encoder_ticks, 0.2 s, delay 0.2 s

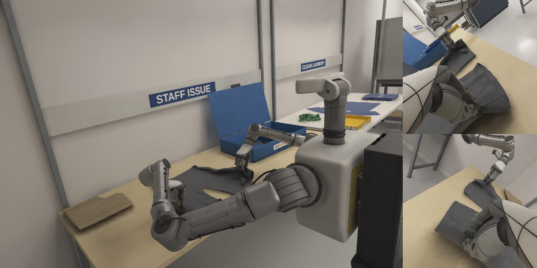R joints 48 50 -30 87 101 -83 -54, 662 -248 874, 0 10 -100, 0 100 10, 0, tips 19 49 131, 24 63 135, 6 60 134, -11 58 132. L joints 49 48 -30 88 100 -82 -53, 664 226 875, 0 -10 -99, 0 99 -10, 0, tips 18 -46 134, 26 -52 135, 6 -53 136, -12 -51 132. Torso joints 658. Base. Camera -279 827 1549, 74 -61 -29, -66 -75 -11
2594,2616,1709,3043,3196,1104,1428,0,19,49,131,24,63,135,6,60,134,-11,58,132,2601,2594,1705,3051,3180,1110,1450,0,18,-46,134,26,-52,135,6,-53,136,-12,-51,132,658,0,0,2048

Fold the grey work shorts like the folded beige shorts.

2605,2625,1751,3007,3253,1080,1404,0,19,64,124,22,47,129,6,54,132,-11,55,132,2612,2603,1747,3018,3239,1088,1429,0,21,-72,123,21,-37,128,6,-43,131,-12,-51,132,658,0,0,2048
